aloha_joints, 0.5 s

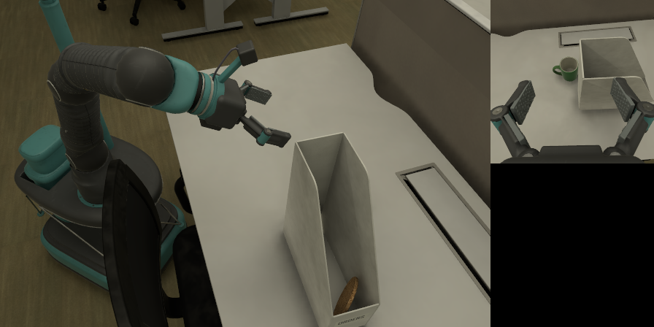R joints 19 20 46 49 80 126, 700 -33 1057, 64 57 -53, 66 -75 0, 96. Torso joints 152. Camera 878 -487 1508, -30 57 -76, 89 46 0
[0.324, 0.357, 0.799, 0.848, 1.393, 2.202, 1.00, 0.152]

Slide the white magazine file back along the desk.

[0.357, 0.237, 0.949, 0.864, 1.399, 2.161, 1.00, 0.152]
